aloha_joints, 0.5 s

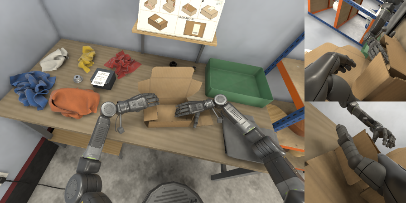R joints 60 29 -51 63 120 -67 -98, 579 -80 -11, 20 52 -83, -20 85 49, 13, tips 105 74 41, 22 106 124, 6 97 125, -13 87 121, -32 102 104. L joints 57 39 -39 78 121 -59 -88, 598 129 100, 39 -58 -72, 8 80 -60, 86, tips 14 4 125, 21 -97 126, 4 -98 125, -13 -99 121, -28 -98 106. Torso joints 196. Base. Camera 211 214 734, 54 -14 -83, -16 -99 6
[0.998, 0.673, -0.674, 1.361, 2.115, -1.025, -1.535, 0.90, 0.014, 0.004, 0.125, 0.021, -0.097, 0.126, 0.004, -0.098, 0.125, -0.013, -0.099, 0.121, -0.028, -0.098, 0.106, 1.053, 0.513, -0.893, 1.097, 2.101, -1.172, -1.716, 0.14, 0.105, 0.074, 0.041, 0.022, 0.106, 0.124, 0.006, 0.097, 0.125, -0.013, 0.087, 0.121, -0.032, 0.102, 0.104, 0.196, 0.000, 0.000, 0.000]

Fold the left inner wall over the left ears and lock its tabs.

[1.018, 0.660, -0.692, 1.333, 2.103, -1.053, -1.529, 0.75, 0.015, 0.007, 0.125, 0.021, -0.083, 0.126, 0.004, -0.082, 0.125, -0.013, -0.080, 0.121, -0.028, -0.084, 0.109, 1.042, 0.505, -0.895, 1.079, 2.101, -1.171, -1.728, 0.12, 0.105, 0.073, 0.044, 0.022, 0.108, 0.123, 0.006, 0.093, 0.126, -0.013, 0.087, 0.121, -0.032, 0.103, 0.103, 0.196, 0.000, 0.000, 0.000]
